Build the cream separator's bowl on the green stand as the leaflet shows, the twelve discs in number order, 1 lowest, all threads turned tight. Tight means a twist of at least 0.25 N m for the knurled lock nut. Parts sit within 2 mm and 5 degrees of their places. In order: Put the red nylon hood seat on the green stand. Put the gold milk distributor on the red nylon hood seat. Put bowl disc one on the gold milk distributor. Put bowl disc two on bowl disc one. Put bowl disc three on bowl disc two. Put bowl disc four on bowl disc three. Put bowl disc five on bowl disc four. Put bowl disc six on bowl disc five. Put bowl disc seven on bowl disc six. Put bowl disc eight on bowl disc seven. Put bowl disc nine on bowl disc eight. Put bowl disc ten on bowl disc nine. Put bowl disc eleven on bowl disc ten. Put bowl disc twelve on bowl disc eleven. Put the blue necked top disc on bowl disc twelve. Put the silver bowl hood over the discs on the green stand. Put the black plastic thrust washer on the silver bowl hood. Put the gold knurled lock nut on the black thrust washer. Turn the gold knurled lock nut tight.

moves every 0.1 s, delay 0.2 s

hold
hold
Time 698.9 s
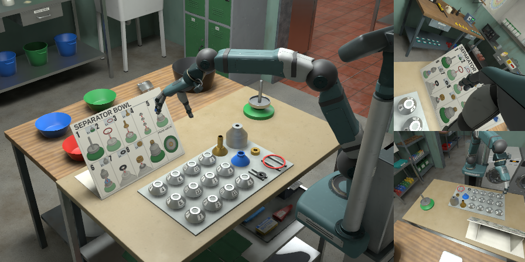C533 R479707593500600500404500527096t515488623i524605624m506606625e593657565

Ri501500500
Ri502500500m501500500
Rm502500500
Rm502500500
hold
Ri501500500
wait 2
R500498500
R500493500e500493500
R500486500e500485500
R500480500e500479500
R501475500e500478500
R500474500e500478500
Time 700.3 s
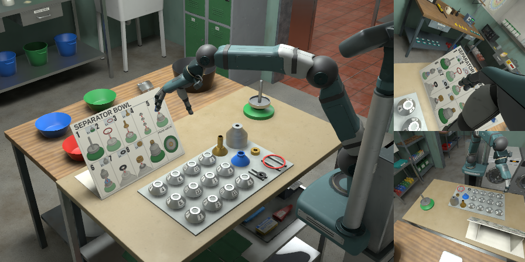C533 R479701593500600500404500527096t515488623i524605624m506606625e593652565

R500475500e500479500
R500477500e500479500
R500479500e500479500
R500480500e500479500
R500481500e500479500
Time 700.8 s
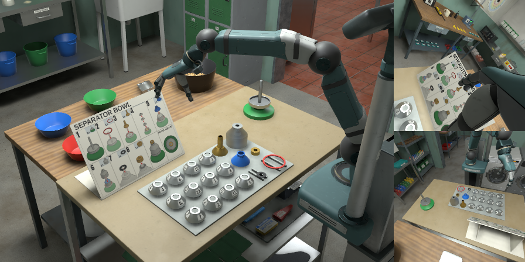C533 R479688593500600500404500527096t515488623i524605624m506606625e593641565

R500479501e500479500
R500478501e500479500
R500479500e500479500
R500481500e500479500
R500484500e501479500
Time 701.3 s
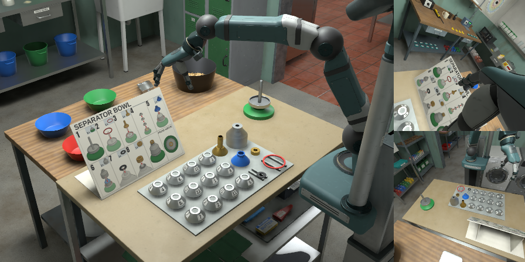C533 R479677593500600500404500527096t515488623i524605624m506606625e593629565

R501490500e501484500
hold
hold
hold
hold
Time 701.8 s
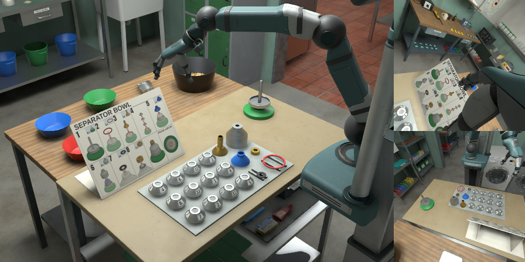C533 R479673593500600500404500527096t515488623i524605624m506606625e593623565

R505504492499501501500
R510511482498501503500
R515517472497501504500
R519522466495502505500
R522525463494502506500
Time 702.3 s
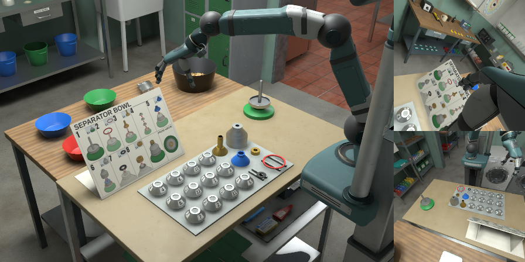C533 R482676588497600498404498528096t515488623i524605624m506606625e597621563

R524526462494502506500
R526527463493502505500
R526527464493502505500
R527527465493502505500
R528528466493502505500
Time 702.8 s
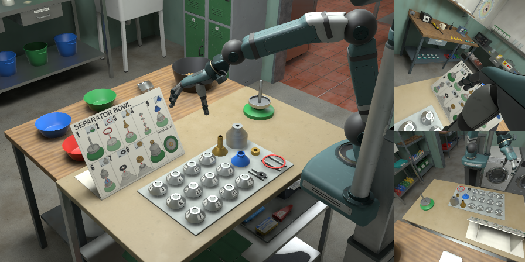C533 R495691567485598487406490533096t515488623i524605624m506606625e614616556

R529527467492501505500
R528526470493501504500
R523521477494501503500
R516514484495501502500
R508507491
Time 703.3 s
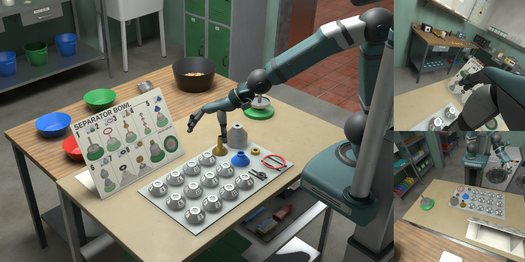C533 R509705551476594475408486537096t515488623i524605624m506606625e624614554

hold
hold
hold
B500500499
B498500491
B494500477
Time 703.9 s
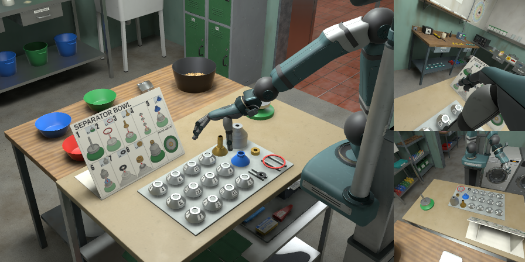C533 R511707549475593473408486537096t515488623i524605624m506606625e625614554

R501500501 B490500460
B487501446
R501499501 B485501435
B483501431
B483501431
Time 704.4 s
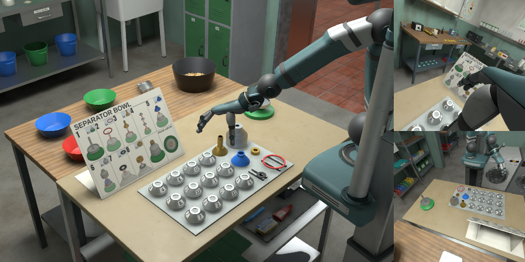C533 R516707562472593477414486549096t515488623i524605624m506606625e630614552

B484501436
B486501444
B489501457
B493500472
R499500500 B497500488
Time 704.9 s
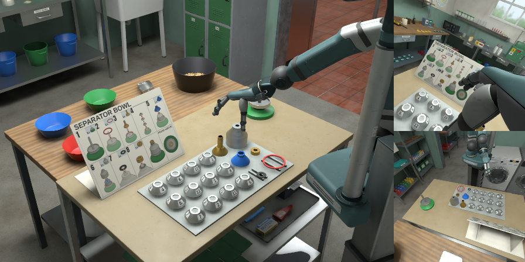C533 R528707583467593484428486568096t515488623i524605624m506606625e637614547

R499500500 B500500493
B501500488
B500500478
B500500469
R501500500 B500500460
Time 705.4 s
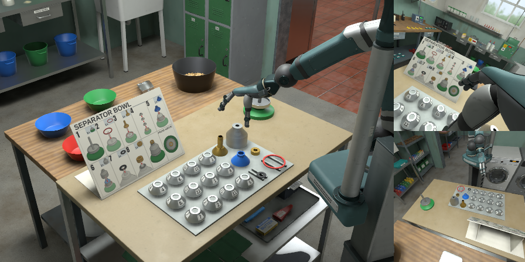C533 R531707588467593485431487571096t515488623i524605624m506606625e638614547

B500500451
B500500444
B500500438
B500500432
R500500501 B500500427
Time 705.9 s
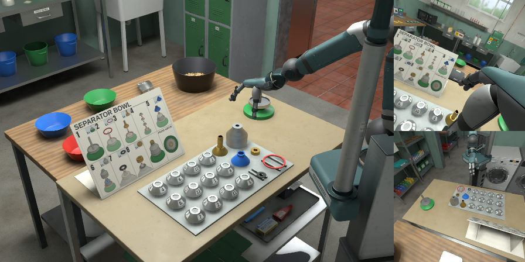C533 R544707608465593492445486583096t515488623i524605624m506606625e641614548

R501500501 B500500422
B500500419
B500500418
B500500418
B500500418
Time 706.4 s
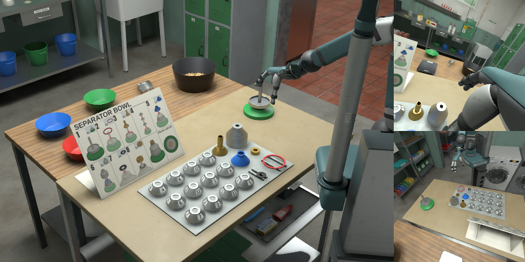C533 R570707634464593502471486595096t515488623i524605624m506606625e647614549

B500500418
B500500420
B500500424
B500500429
B500500434
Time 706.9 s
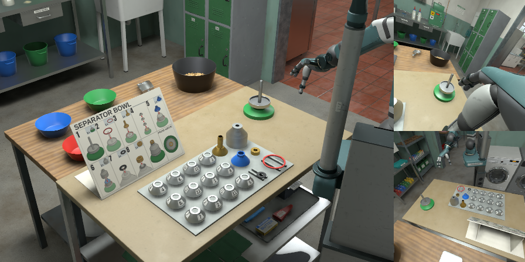C533 R604707652466593513501487599096t515488623i524605624m506606625e652614548

B500500440
R500500500 B500500447
B500500455
B500500463
B500500472
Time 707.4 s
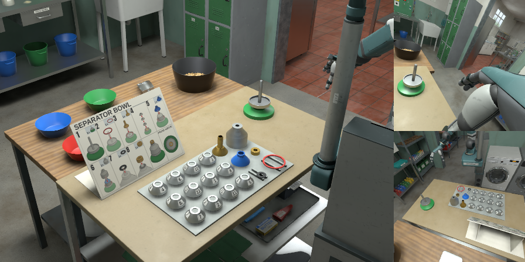C533 R633707658470593520523487596096t515488623i524605624m506606625e656614547

R500500500 B500500482
B500500491
R499500500 B505500495
B519500491
R501500501 B533500484
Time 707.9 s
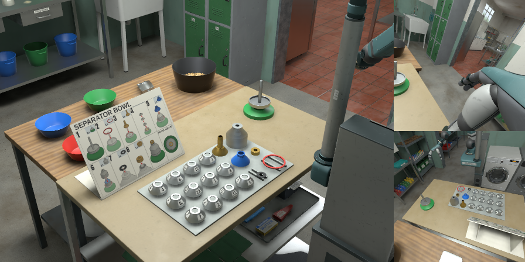C533 R643707659471593523530486594096t515488623i524605624m506606625e657614546

B541499480
B537499481
B523500489
B507500500
B500500508
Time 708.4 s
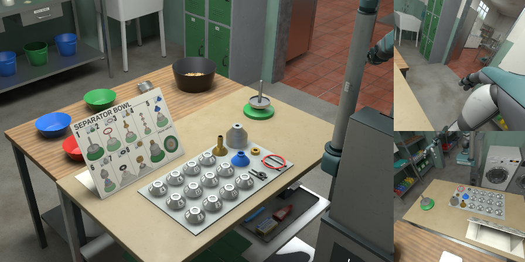C533 R663707672472593524536487593096t515488623i524605624m506606625e671614557

B501500516
B503500525
B505500533
B506500540
R498500499 B507500547
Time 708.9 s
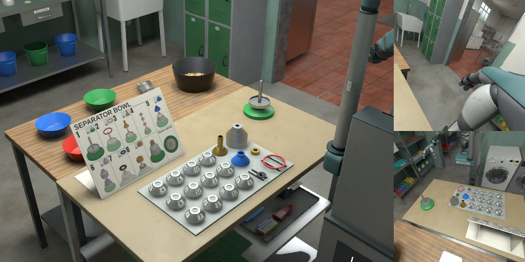C533 R657707672471593523531487594096t515488623i524605624m506606625e671614559

B507500554
R500500500 B508501560
B509501566
B510501570
R500500500 B511501574
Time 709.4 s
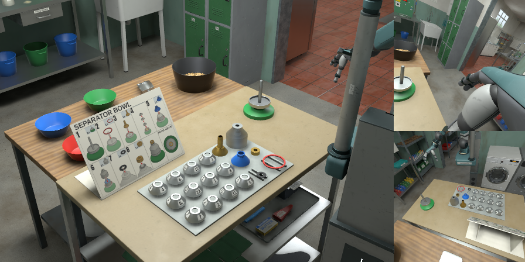C533 R634707671467593517512487598096t515488623i524605624m506606625e670614564

B511501578
R499500500 B511501581
B511501583
B512501583
R500500500500500500500 B512501584
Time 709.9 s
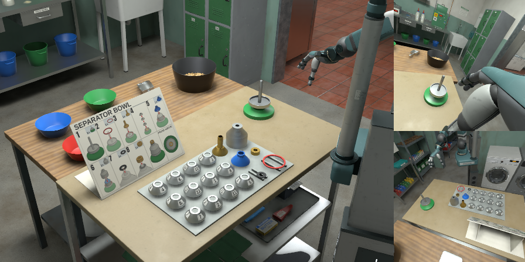C533 R602707663464593506483487598096t515488623i524605624m506606625e667614571

B512501583
B512501582
B511501580
B510501577
B510501573
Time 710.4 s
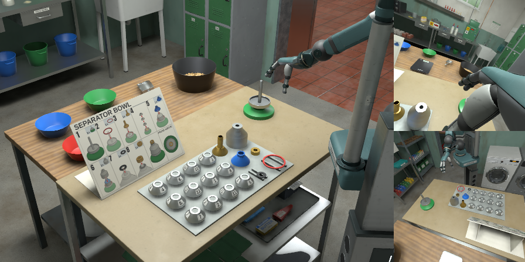C533 R571707645464593495454487588096t515488623i524605624m506606625e662614576

B510501568
B509501563
B508501557
B507501551
R501500500 B506501543
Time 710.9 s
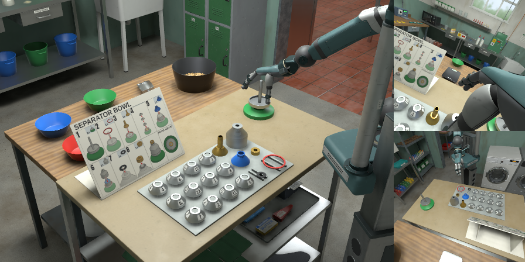C533 R553707625466593487434487574096t515488623i524605624m506606625e658614579

B505501536
B504501529
R500499500 B503500521
B502500513
R501500501
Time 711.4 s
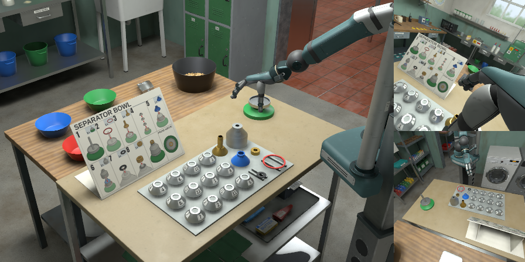C533 R544707609468593482424487563096t515488623i524605624m506606625e654614581

hold
hold
hold
R499500500
R496499501501498497500
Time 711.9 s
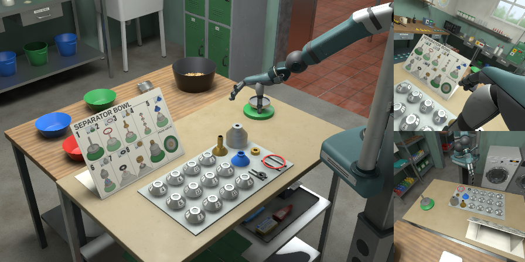C533 R543707607469593481422487562096t515488623i524605624m506606625e654614581

R492498501502496493500
R487497502503494489500
R483495502503492486500
R481495502503491485500
R481496502503490486500
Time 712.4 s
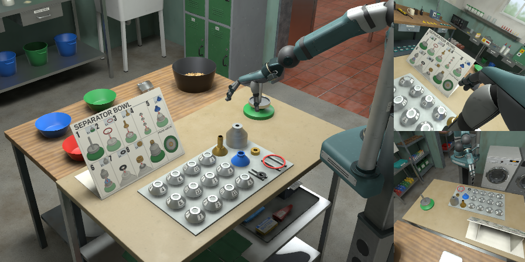C533 R538706608485597482416497554096t515488623i524605624m506606625e647615583

R481496502503490486500
R482496502502490485500
R481496502502489485500
R481496502501489486500
R481496502501489486500
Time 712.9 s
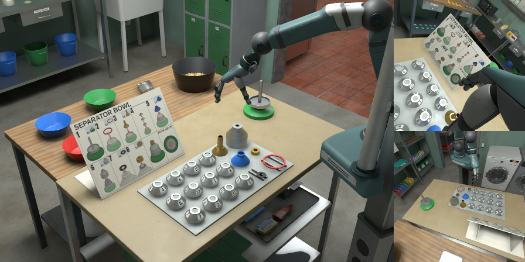C533 R529704610515598486409519537096t515488623i524605624m506606625e630619587

R482497502500489487500
R482497502500489487500
R481497502499488487500
R482497501499488487500
R483498501498489487500
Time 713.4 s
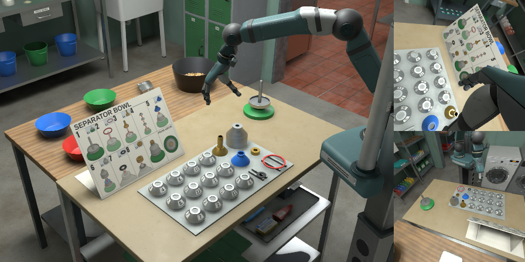C533 R521702611539592492411540520096t515488623i524605624m506606625e615627591

R487498501499492490500
R491498501499494494500
R496498501499497497500
hold
hold
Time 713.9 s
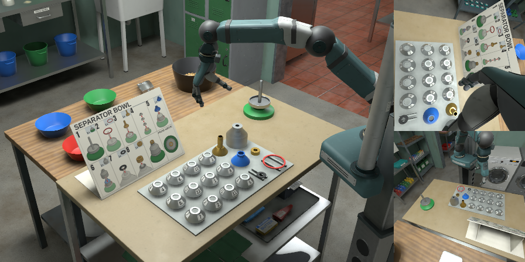C533 R515700612556583498417556505096t515488623i524605624m506606625e596643595

R501500500500500500500
R502501501t500505501i500493501m500494500
R508509503500503502500t500511501i500485501m500488500
R516519506501507505500t500513501i500486501m500488500
R525528508501511508500t500513500i500489500m500488500
R532536510501513510500t500512500i500489500m500488500
